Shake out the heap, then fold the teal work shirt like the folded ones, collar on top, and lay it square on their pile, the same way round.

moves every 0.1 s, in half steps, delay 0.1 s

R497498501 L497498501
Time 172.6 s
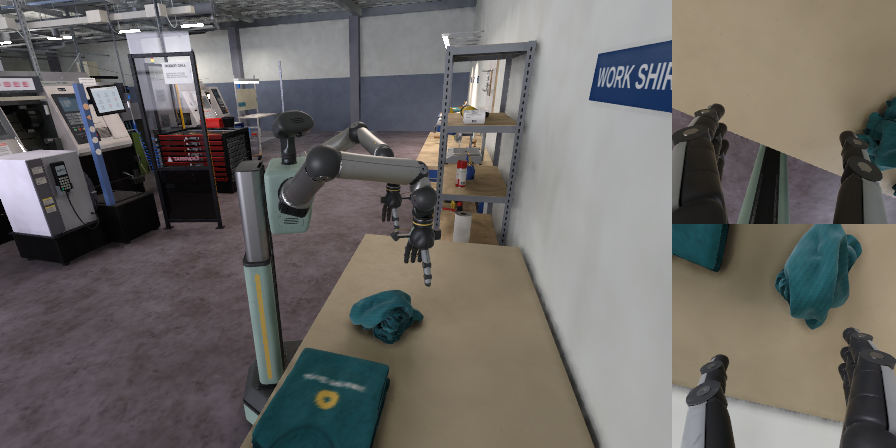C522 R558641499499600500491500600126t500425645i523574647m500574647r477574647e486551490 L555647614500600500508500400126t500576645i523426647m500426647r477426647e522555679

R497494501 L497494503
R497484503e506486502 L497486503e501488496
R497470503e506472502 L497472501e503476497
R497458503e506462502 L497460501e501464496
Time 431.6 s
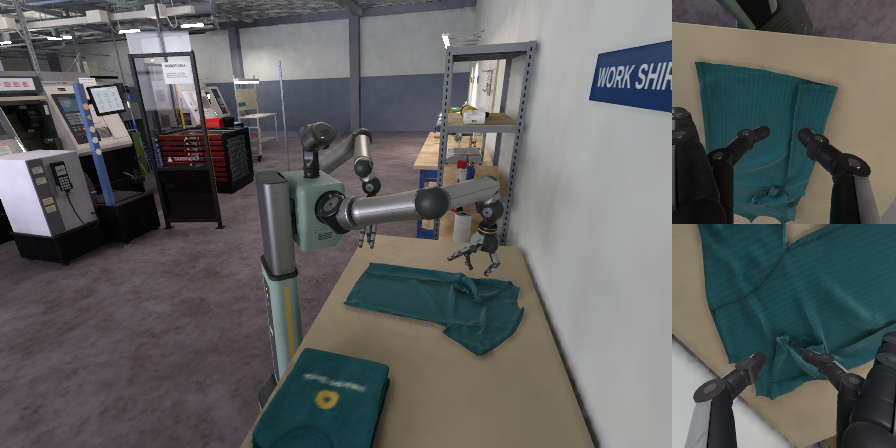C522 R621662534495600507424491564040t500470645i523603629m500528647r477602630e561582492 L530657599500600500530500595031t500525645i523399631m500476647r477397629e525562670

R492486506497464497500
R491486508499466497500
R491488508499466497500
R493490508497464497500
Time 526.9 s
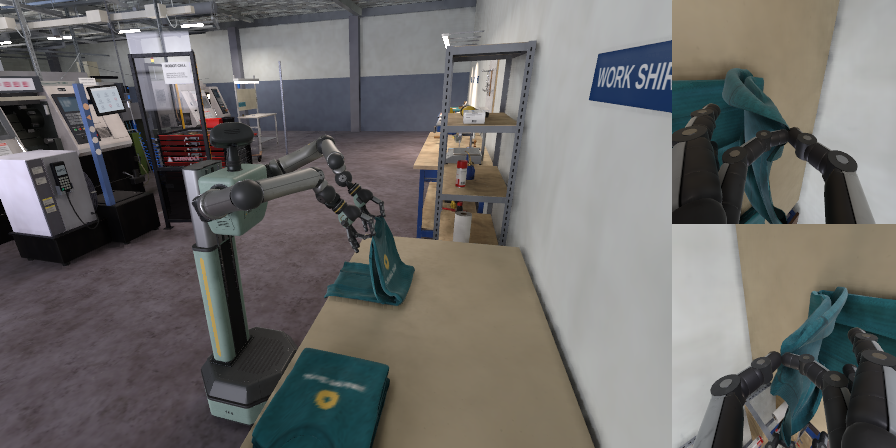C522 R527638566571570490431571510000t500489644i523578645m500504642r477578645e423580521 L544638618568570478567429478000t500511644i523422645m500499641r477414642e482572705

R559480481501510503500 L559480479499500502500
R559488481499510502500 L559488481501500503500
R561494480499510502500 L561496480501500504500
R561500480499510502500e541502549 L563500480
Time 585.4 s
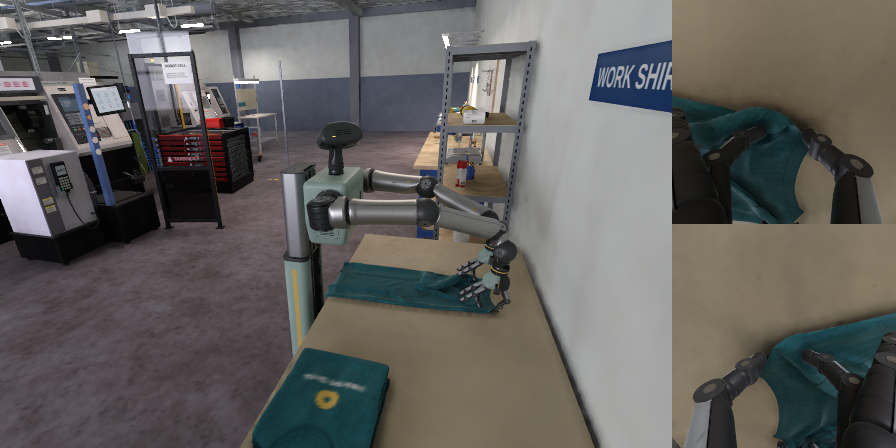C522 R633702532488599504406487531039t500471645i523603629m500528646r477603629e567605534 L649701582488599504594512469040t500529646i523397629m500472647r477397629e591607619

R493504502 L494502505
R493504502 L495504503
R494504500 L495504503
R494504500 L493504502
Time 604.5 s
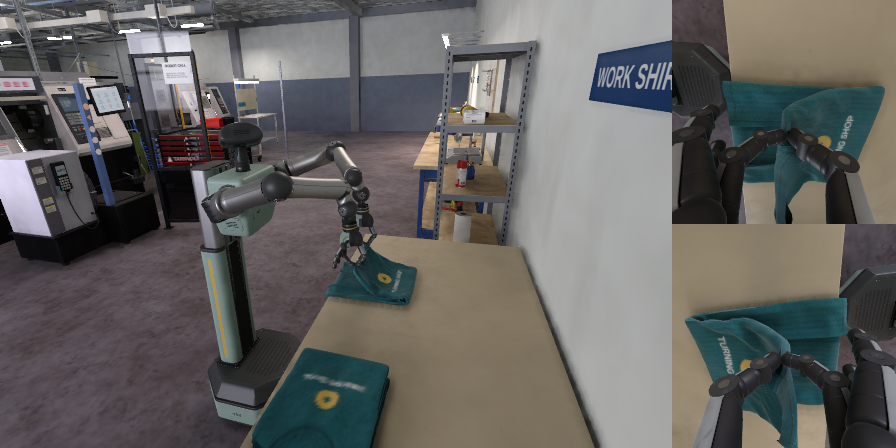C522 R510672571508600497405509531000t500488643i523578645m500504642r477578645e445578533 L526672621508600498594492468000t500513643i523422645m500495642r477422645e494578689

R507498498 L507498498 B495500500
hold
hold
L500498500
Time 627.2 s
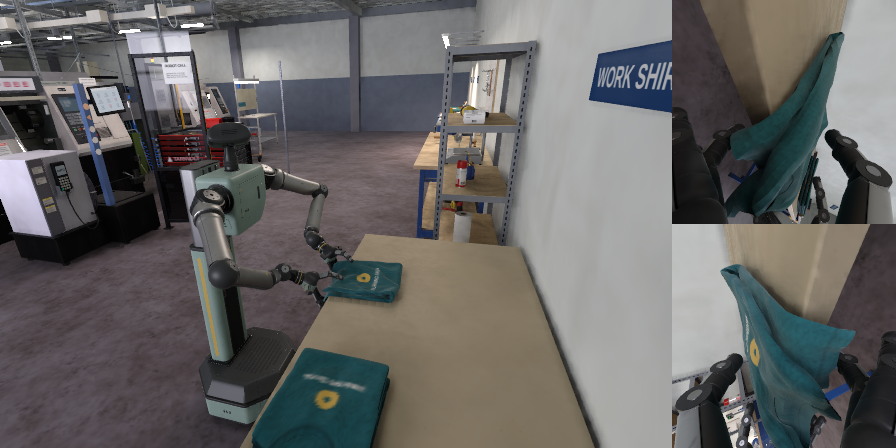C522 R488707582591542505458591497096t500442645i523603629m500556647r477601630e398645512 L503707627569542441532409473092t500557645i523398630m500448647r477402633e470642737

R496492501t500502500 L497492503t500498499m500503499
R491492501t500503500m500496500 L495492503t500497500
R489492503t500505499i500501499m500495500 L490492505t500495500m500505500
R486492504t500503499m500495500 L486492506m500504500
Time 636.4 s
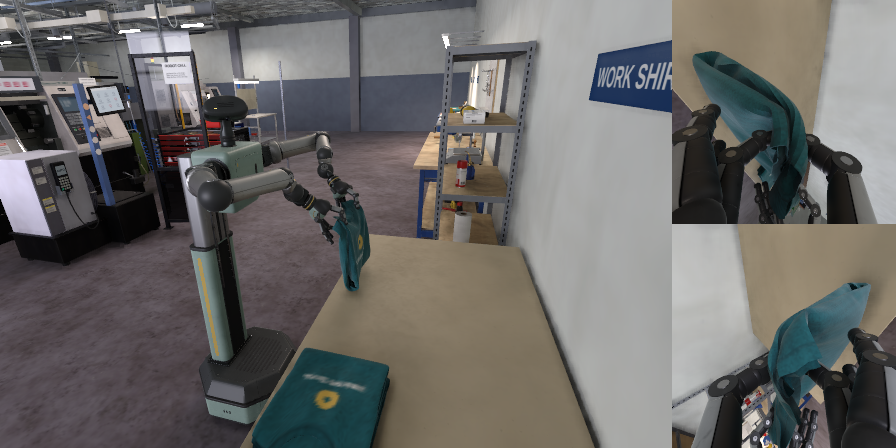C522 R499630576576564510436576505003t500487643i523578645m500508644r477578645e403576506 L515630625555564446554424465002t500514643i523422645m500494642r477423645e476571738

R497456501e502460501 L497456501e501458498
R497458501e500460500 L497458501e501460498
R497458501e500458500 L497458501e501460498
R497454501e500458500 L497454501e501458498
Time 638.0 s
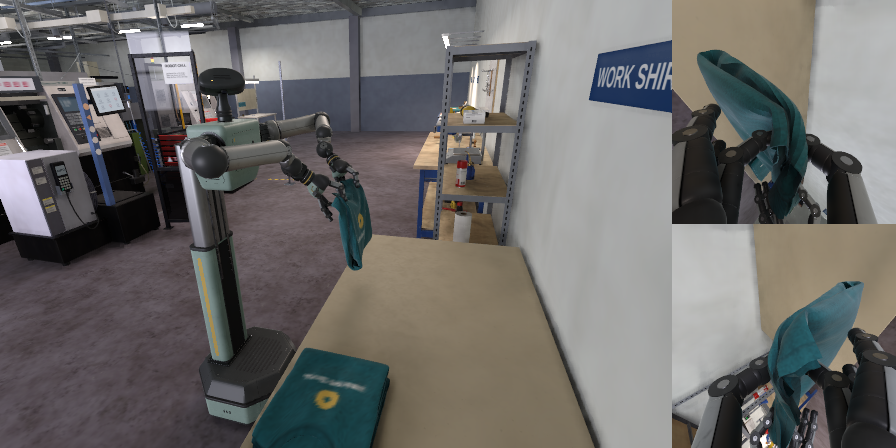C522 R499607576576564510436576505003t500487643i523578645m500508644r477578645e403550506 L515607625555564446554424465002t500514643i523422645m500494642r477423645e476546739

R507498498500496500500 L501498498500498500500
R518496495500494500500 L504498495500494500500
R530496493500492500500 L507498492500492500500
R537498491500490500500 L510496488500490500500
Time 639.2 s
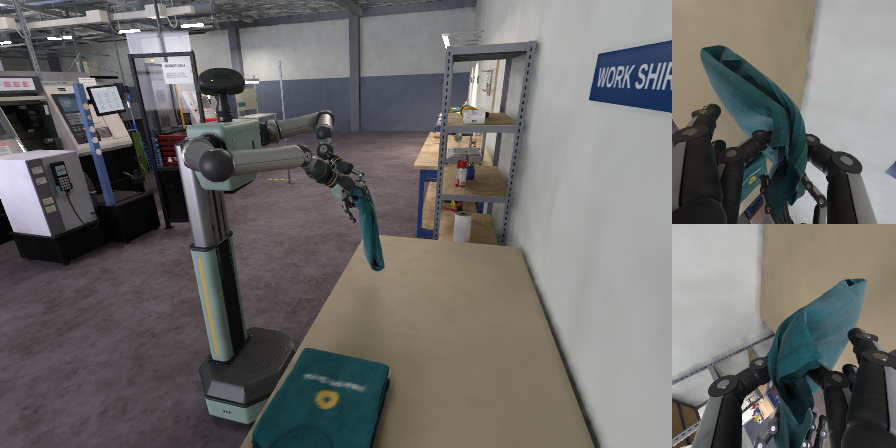C522 R522607572573563526436577491003t500487643i523578645m500508644r477578645e409553508 L522607619565564459560424477002t500514643i523422645m500494642r477423645e483543722

R540498492501488498500e525498514 L509496490499488497500
R540496494501488498500 L509498492500488500500
R538496491500490500500 L509498490500488500500
R540496492500490500500 L509498490500488500500
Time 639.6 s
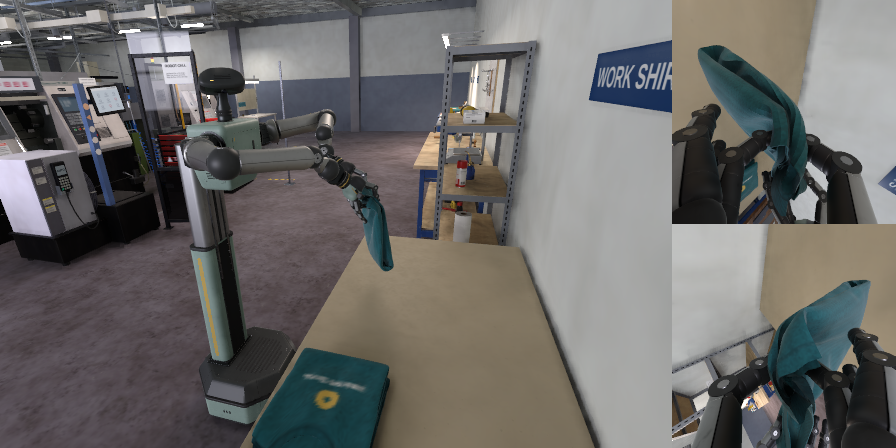C522 R531607570571563532438577486003t500487643i523578645m500508644r477578645e412553510 L525607617569563464561423482002t500514643i523422645m500494642r477423645e484542716

R540496492501488498500 L509498490500488500500
R540496492499488497500 L509496490501488498500
R540498492498490499500 L509496490501488498500
R540496492500490500500 L511498491500488500500
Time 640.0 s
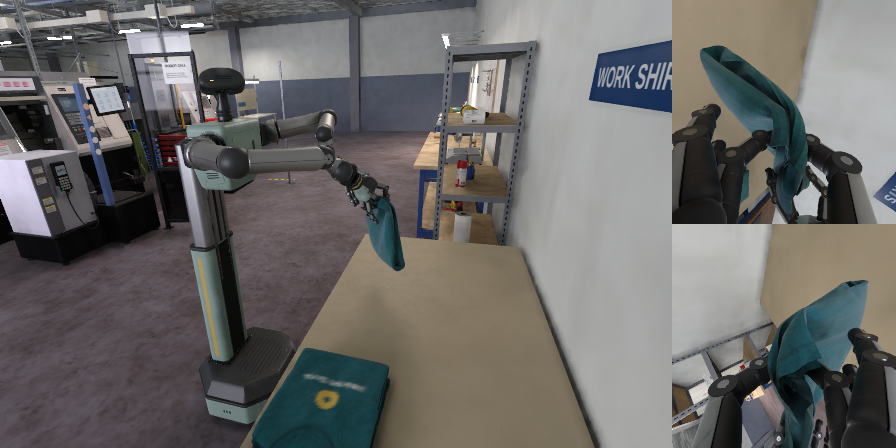C522 R540607568568563538440577481003t500487643i523578645m500508644r477578645e418553515 L527607615572563470562423488002t500514643i523422645m500494642r477423645e485541708

R540496494500488500500 L509498490500488500500
R540496494498488499500 L509498492500490500500
R532496493499492497500 L506496494500492500500
R520496496501494498500 L503496497499492497500
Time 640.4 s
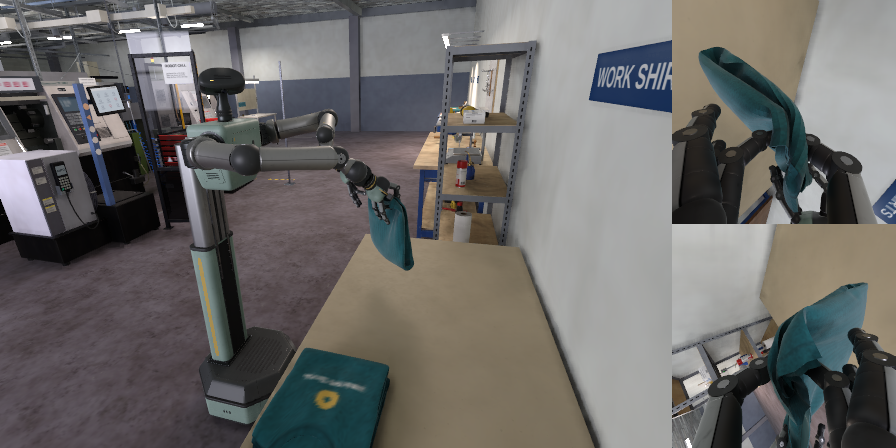C522 R550607566564563544441577475003t500487643i523578645m500508644r477578645e426553521 L530607613574563476563423492002t500514643i523422645m500494642r477423645e486541701

R508498501 L499496497
L497498501
L497498503500500500500
hold
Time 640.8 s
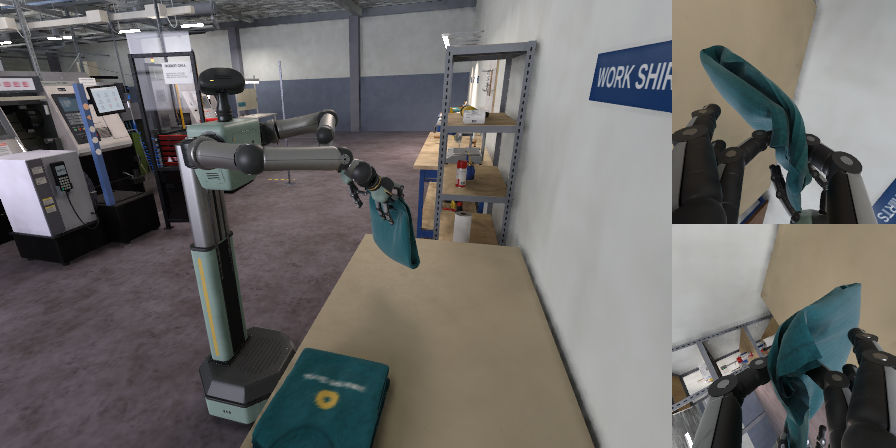C522 R552607566564562545442578475003t500487643i523578645m500508644r477578645e429553524 L531607612575562478563422494002t500514643i523422645m500494642r477423645e486541698

hold
hold
hold
L497496503
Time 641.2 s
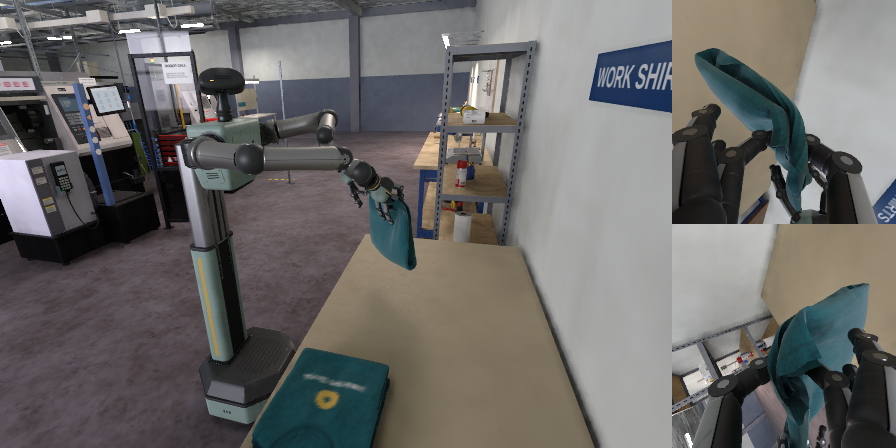C522 R552607566564562545442578475003t500487643i523578645m500508644r477578645e429553524 L531607612575562478563422494002t500514643i523422645m500494642r477423645e486541698

hold
hold
hold
hold
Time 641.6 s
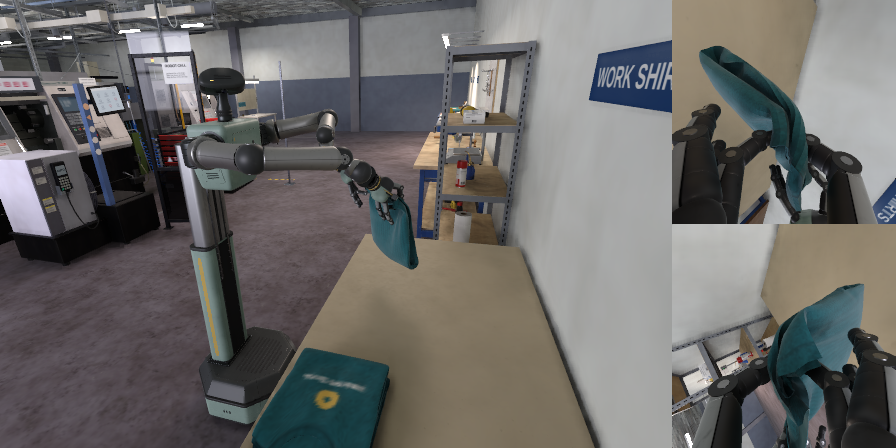C522 R552607566564562545442578475003t500487643i523578645m500508644r477578645e429553524 L531607612575562478563422494002t500514643i523422645m500494642r477423645e486541698

hold
hold
hold
hold
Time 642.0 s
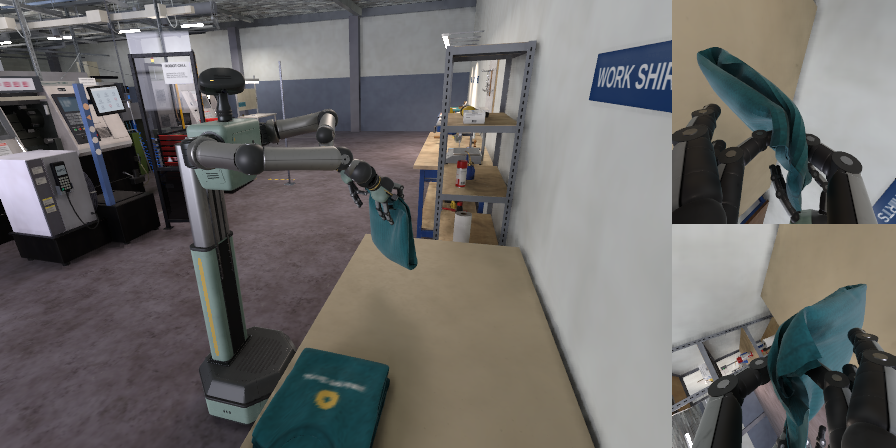C522 R552607566564562545442578475003t500487643i523578645m500508644r477578645e429553524 L531607612575562478563422494002t500514643i523422645m500494642r477423645e486541698

hold
hold
hold
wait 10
B499497501
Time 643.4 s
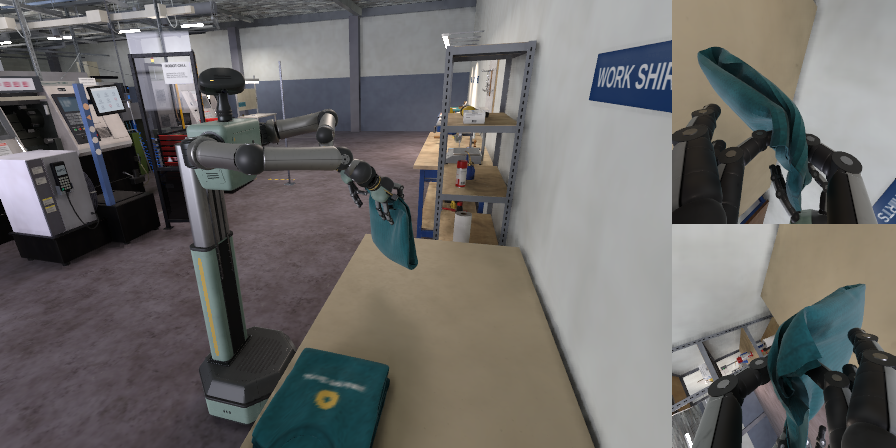C522 R552607566564562545442578475003t500487643i523578645m500508644r477578645e429553524 L531607612575562478563422494002t500514643i523422645m500494642r477423645e486541698

B499491504
B499484507
B498477510
R495498494500500500500 B497470513
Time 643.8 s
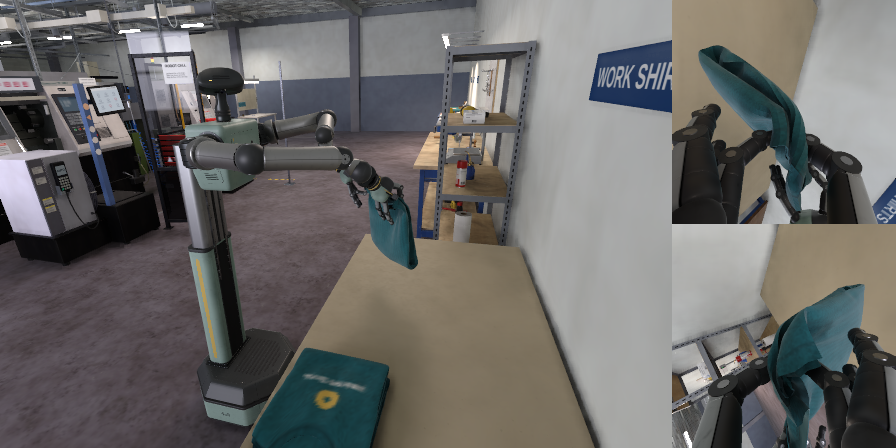C522 R551607565563562546443577473003t500487643i523578645m500508644r477578645e429553519 L530607610575562479563422496002t500514643i523422645m500494642r477423645e482541694

B497464516
B496457518
B496452521
B496447523
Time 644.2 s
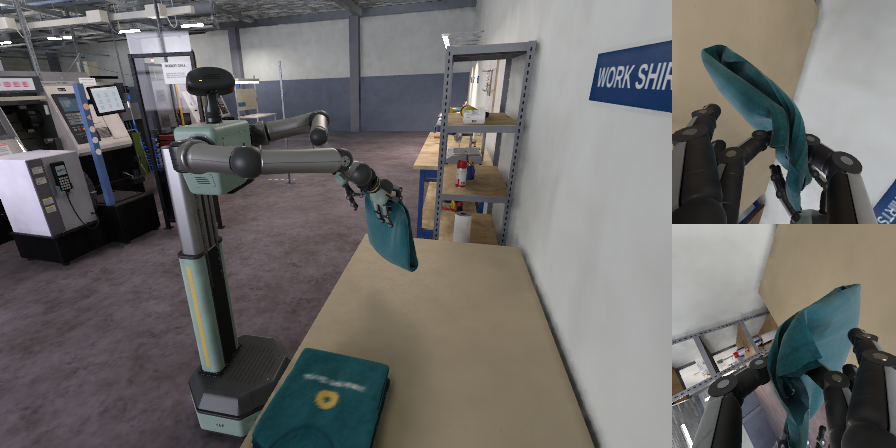C522 R549607558561563549444577471003t500487643i523578645m500508644r477578645e429553510 L525607603576562483563422499002t500514643i523422645m500494642r477423645e476541687

B496443525
B495440526
B495437528
B495434529
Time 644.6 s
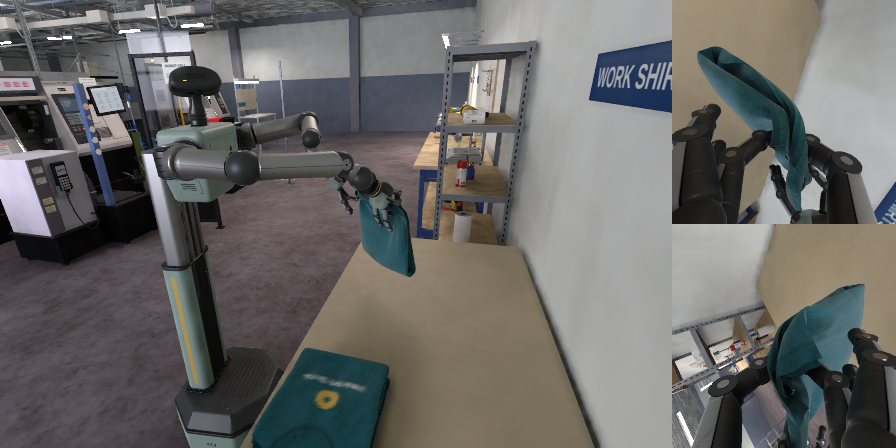C522 R546607548557563554446577466003t500487643i523578645m500508644r477578645e431553492 L519607591577562489563422503002t500514643i523422645m500494642r477423645e464541672

B495433529
B495434529
B495435528
B495435528
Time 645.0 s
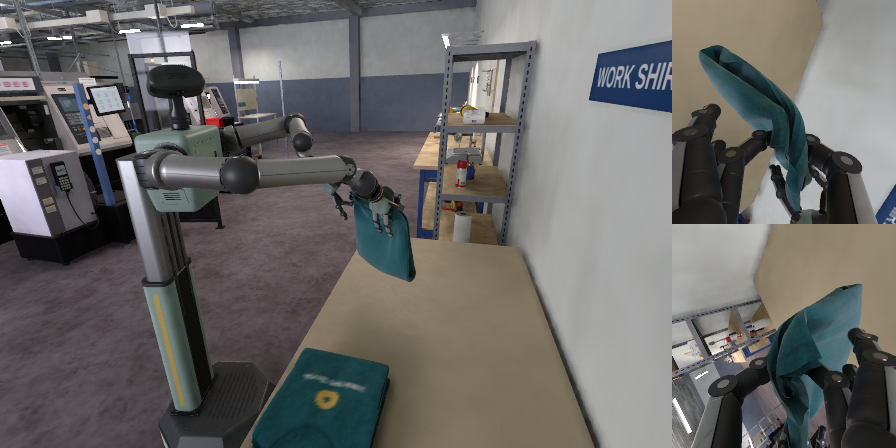C522 R544607535551562559450578461003t500487643i523578645m500508644r477578645e435553465 L512607575578562497562422510002t500514643i523422645m500494642r477423645e448541648

B496437528
B496441526
B496444524
B496448523
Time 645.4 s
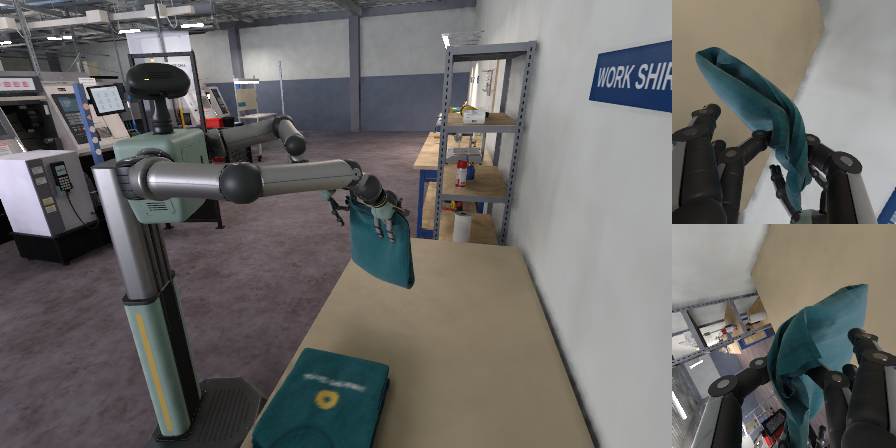C522 R543607526546562563453578458002t500487643i523578645m500508644r477578645e439553451 L509607564578562503561422514002t500514643i523422645m500494642r477423645e440541634

B496452521
B496459518
B497464515
L496498505 B498471513
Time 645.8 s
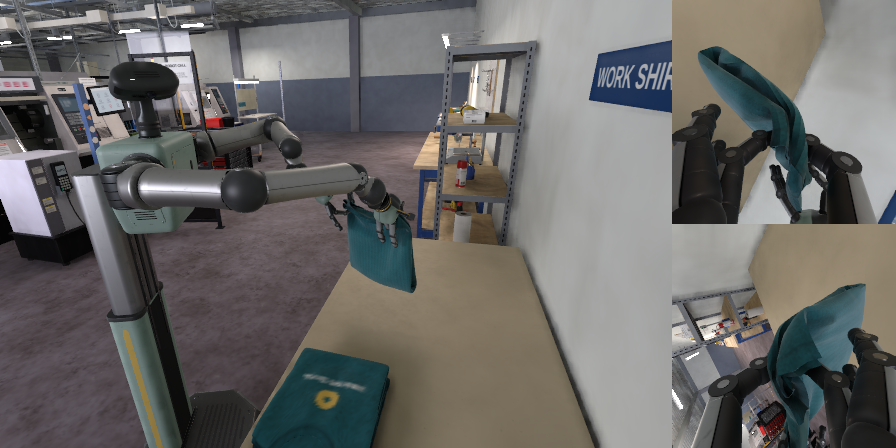C522 R543607518542562566456578455002t500487643i523578645m500508644r477578645e445553434 L506607553578562508560422518002t500514643i523422645m500494642r477423645e432541616

B498477510
B498485507
B499493503
B499496502
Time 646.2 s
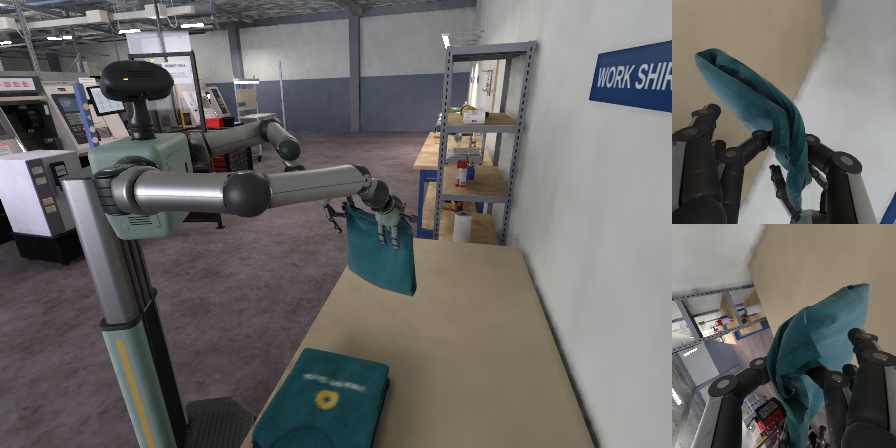C522 R543607515541562567457578454002t500487643i523578645m500508644r477578645e447553429 L506607549578562509560422519002t500514643i523422645m500494642r477423645e430541611

B497493503
B494487507
B490479511
B487471515
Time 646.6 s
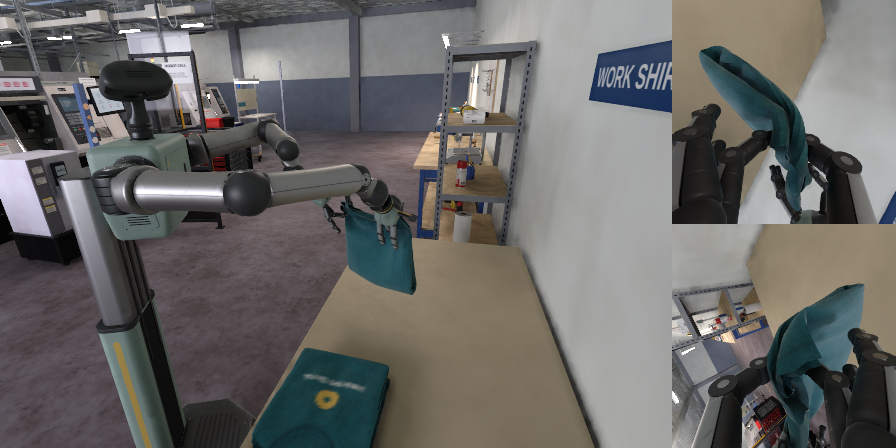C522 R542607516540563567458577453002t500487643i523578645m500508644r477578645e447553427 L504607549577562510560423521002t500514643i523422645m500494642r477423645e428541609

B484464518
B482458521
B480452524
B478448527
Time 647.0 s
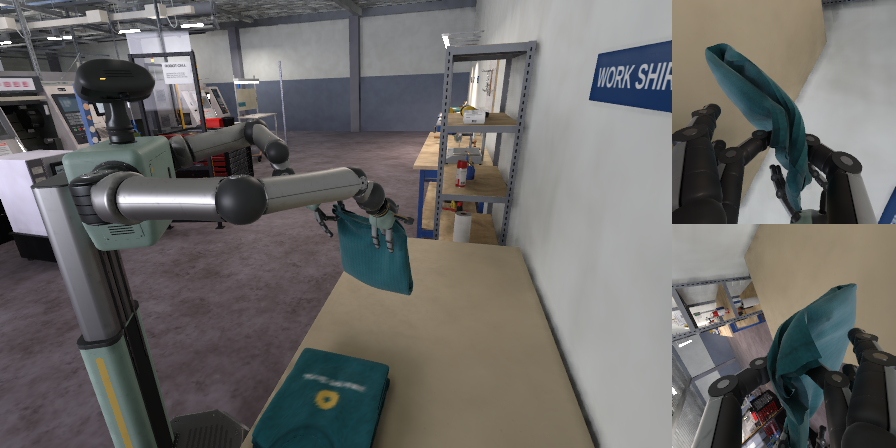C522 R535607508535562570461577450002t500487643i523578645m500508644r477578645e447553413 L495607539577562516558422525002t500514643i523422645m500494642r477423645e415541593

B476444529
Lm500534477 B475442530
B473438532
B473436533
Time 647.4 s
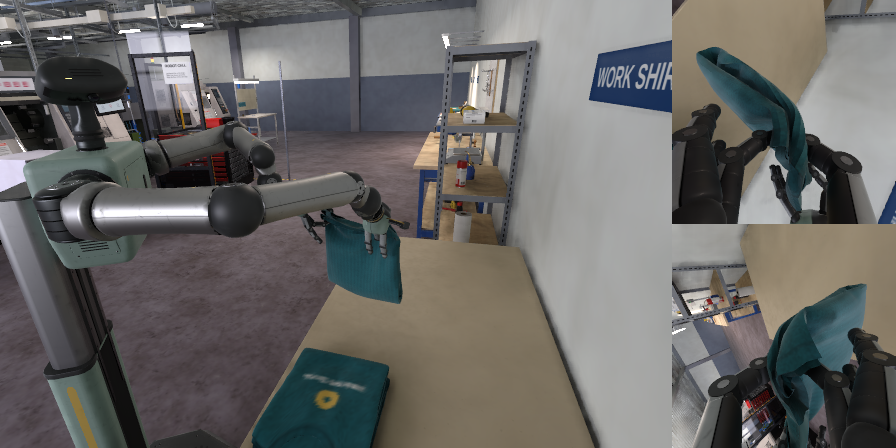C522 R529607500529563572465577447002t500487643i523578645m500508644r477578645e448553401 L486607528575562522556422529002t500514643i523422645m500494642r477423645e404541578

B473436533
Lm500534476 B473436533
B473436532
B474439531
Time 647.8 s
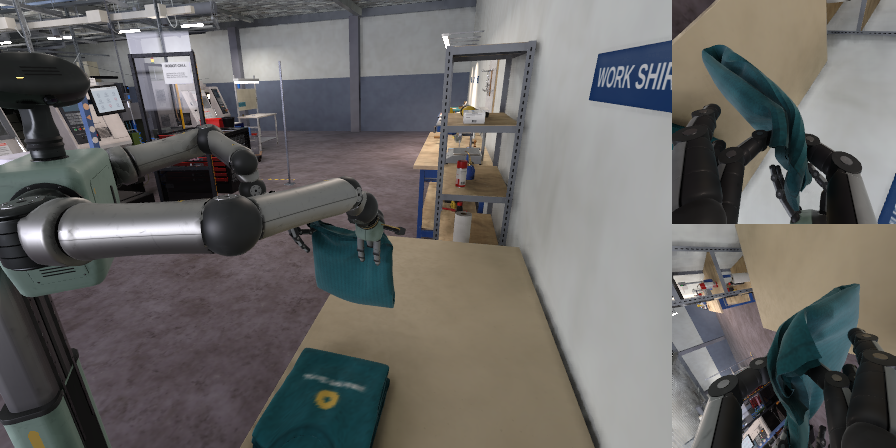C522 R521607489522562575471578444002t500487643i523578645m500508644r477578645e451553383 L476607512572562529553422535002t500514643i523422645m500494643r477423645e389541554

B475441530
B477446527
B478450526
R497498501 B481455523
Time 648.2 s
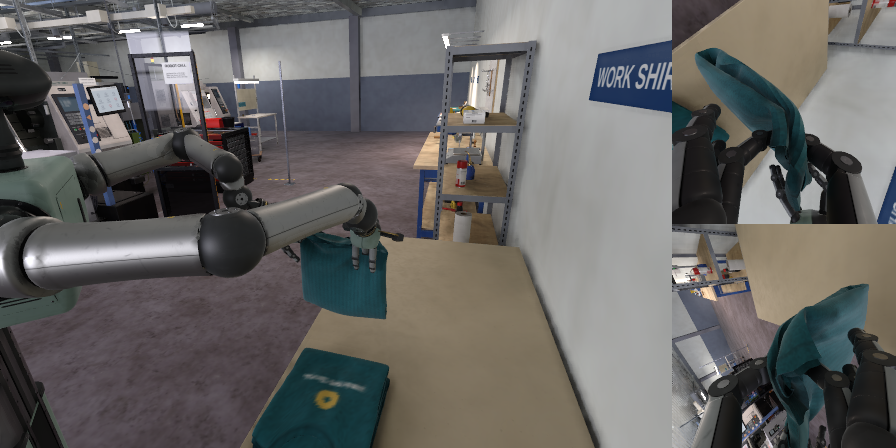C522 R516607478515562577476578442002t500487643i523578645m500508644r477578645e455553366 L469607497570562536549422539002t500514643i523422645m500494642r477423645e378541531

B483461520
B485467517
B488473514
B492480510
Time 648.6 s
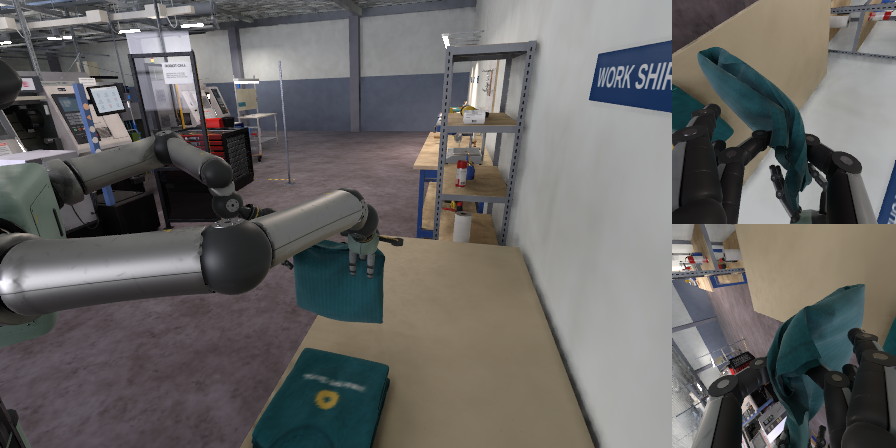C522 R513607471510562577479578440002t500487643i523578645m500508644r477578645e459553355 L464607488567562540547422542002t500514643i523422645m500494642r477423645e371541515

B495489506
hold
hold
hold
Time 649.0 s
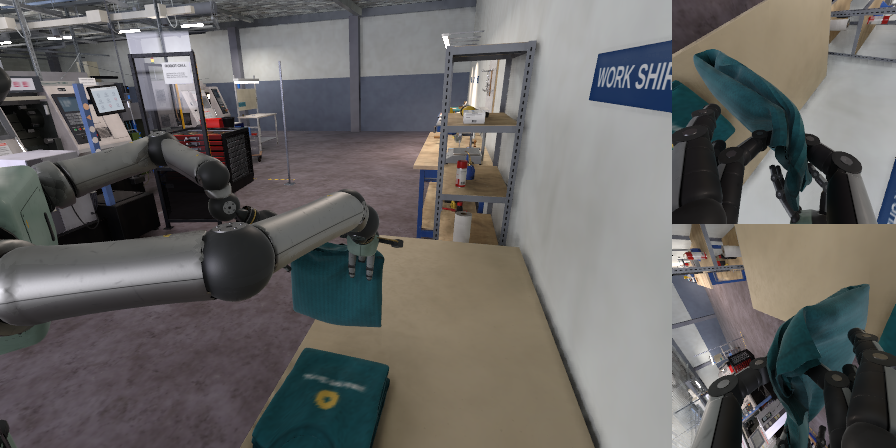C522 R512607470509562578480578440002t500487643i523578645m500508644r477578645e460553352 L463607485567562541546422543002t500514643i523422645m500494642r477423645e369541510

hold
hold
hold
hold
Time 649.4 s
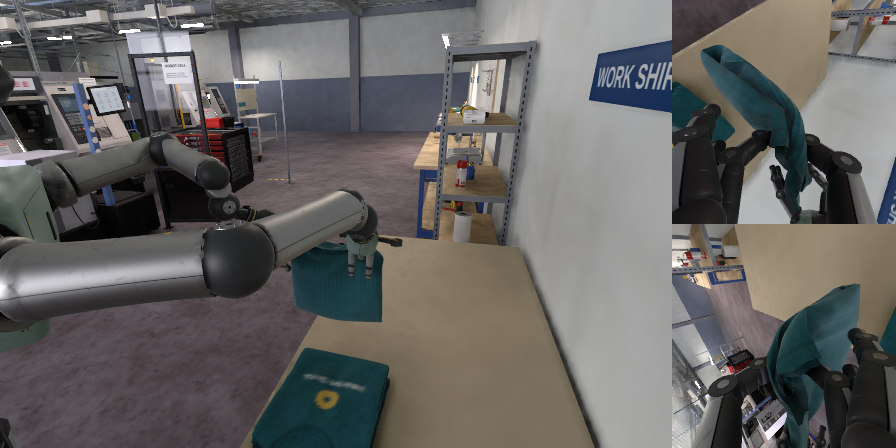C522 R512607470509562578480577440002t500487643i523578645m500508644r477578645e460553351 L463607486567562541546422543002t500514643i523422645m500494642r477423645e369541510

hold
hold
R496498501
hold
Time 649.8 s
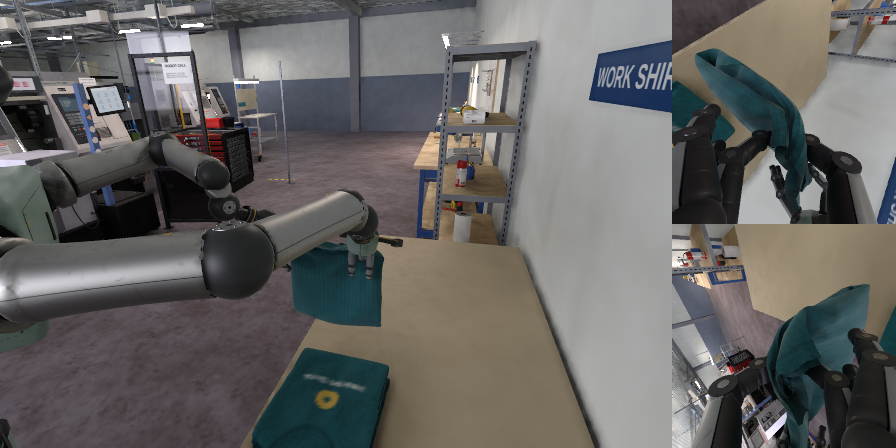C522 R512607470509562578480577440002t500487643i523578645m500508644r477578645e460553351 L463607486567562541546422543002t500514643i523422645m500494642r477423645e369541510

hold
hold
hold
hold
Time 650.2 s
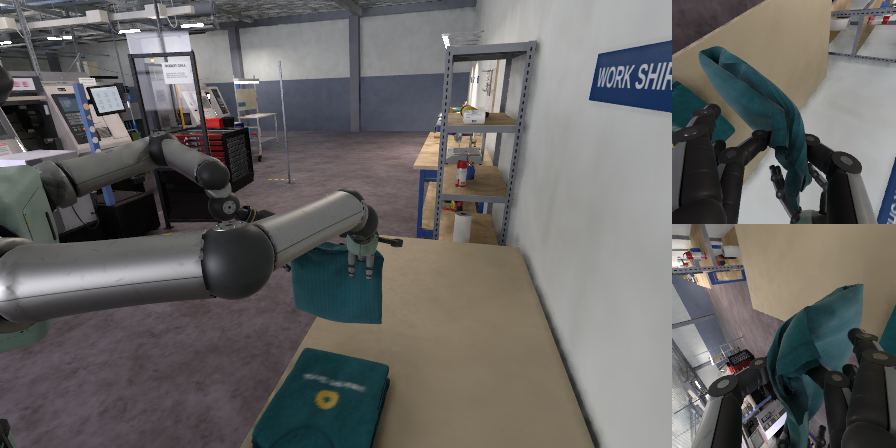C522 R512607470509562578480577440002t500487643i523578645m500508644r477578645e460553351 L463607486567562541546422543002t500514643i523422645m500494642r477423645e369541510

hold
hold
hold
hold
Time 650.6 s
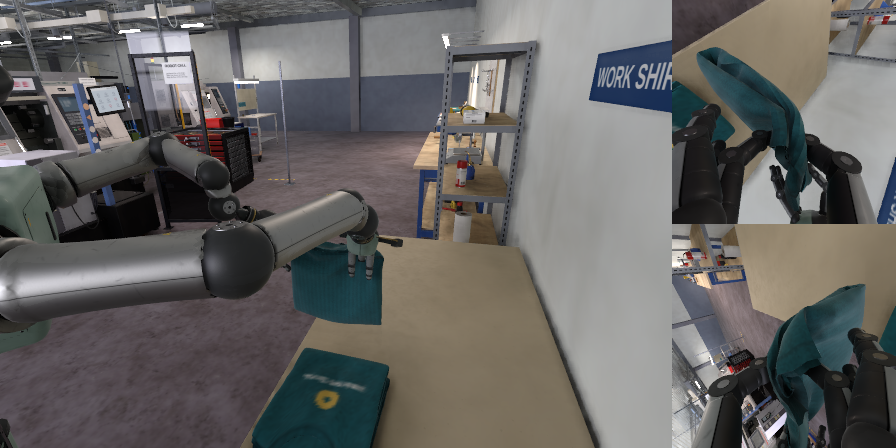C522 R512607470509562578480577440002t500487643i523578645m500508644r477578645e460553351 L463607486567562541546422543002t500514643i523422645m500494642r477423645e369541510

hold
hold
hold
hold
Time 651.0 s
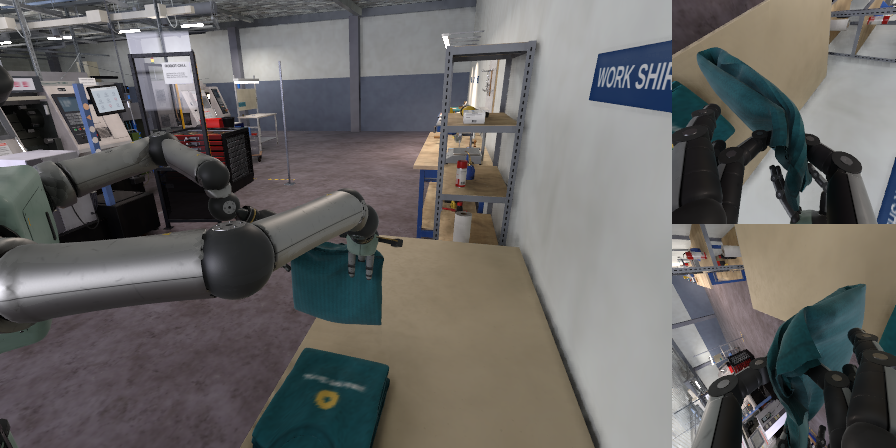C522 R512607470509562578480577440002t500487643i523578645m500508644r477578645e460553351 L463607486567562541546422543002t500514643i523422645m500494642r477423645e369541510

hold
hold
R499504496 L499504496
R503510490 L503512490
